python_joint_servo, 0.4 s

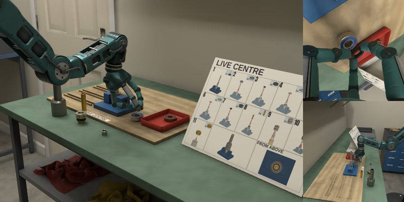R joints 6 32 75 7 -111 59, 579 -105 65, 25 -47 -85, 39 -75 53, 26, tips 0 -14 136, 21 12 155, -22 12 154. Torso joints 750. Camera -484 -966 552, 76 56 -32, 59 -80 -1
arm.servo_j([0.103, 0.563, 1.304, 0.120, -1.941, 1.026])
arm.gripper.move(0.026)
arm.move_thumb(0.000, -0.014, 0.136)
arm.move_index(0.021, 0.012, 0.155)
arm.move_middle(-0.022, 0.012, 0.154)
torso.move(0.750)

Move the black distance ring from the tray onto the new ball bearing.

arm.servo_j([0.090, 0.553, 1.303, 0.128, -1.927, 1.066])
arm.gripper.move(0.011)
arm.move_index(0.018, 0.011, 0.154)
arm.move_middle(-0.018, 0.011, 0.153)
